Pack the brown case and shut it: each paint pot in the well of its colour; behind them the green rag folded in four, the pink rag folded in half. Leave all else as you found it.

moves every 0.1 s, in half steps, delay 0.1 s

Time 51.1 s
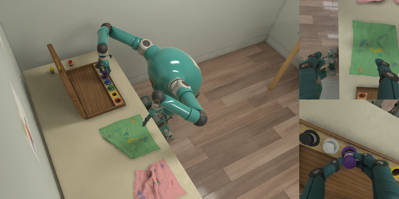C551 R442870604500600500581500441022t500480645i512518646m488519646e441827677 L533850488500600500412500453126t500575645i512426647m488426647e598827479

R501510504
R500516502
R500518500
R500520500
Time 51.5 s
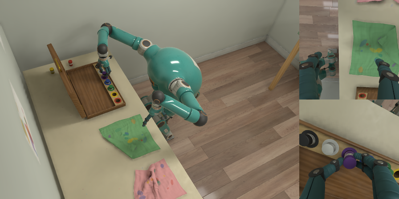C551 R442872604500600500581500441022t500480645i512518646m488519646e441828678 L533850488500600500412500453126t500575645i512426647m488426647e598827479

R500522500
R500522500
R500518500
R500510500
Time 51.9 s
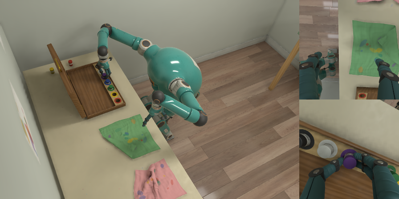C551 R442877604500600500581500441022t500480645i512518646m488519646e440830678 L533850488500600500412500453126t500575645i512426647m488426647e598827479

R500504500
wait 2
R500500500t500506498i500496499m500495499
R500498500t500499500i500499500m500499500
Rt500498500i500501500m500501500
